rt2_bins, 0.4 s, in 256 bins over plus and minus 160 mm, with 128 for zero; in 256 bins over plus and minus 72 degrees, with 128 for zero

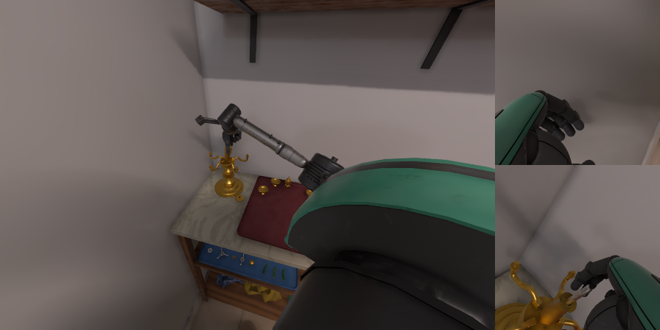R 580 -475 243, 9 -6 -99, 70 -70 10, 51, tips 15 14 124, 24 80 125, 6 80 125, -10 40 66, -22 39 59. L 268 230 -13, -3 4 -100, -100 5 4, 39, tips 15 -20 124, 21 -74 125, 4 -74 126, -12 -75 122, -28 -76 109. Base. Head -46 34. Camera 72 -63 603, 57 -59 -57, -72 -70 2

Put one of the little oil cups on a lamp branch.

0 81 98 143 130 128 123 96 128 128 128 128 128 128 128 128 128 128 128 128 128 128 128 128 128 128 128 128 128 152 128 128 128 128 128 128 128 128 128 128 128 128 128 128 128 128 128 128 128 128
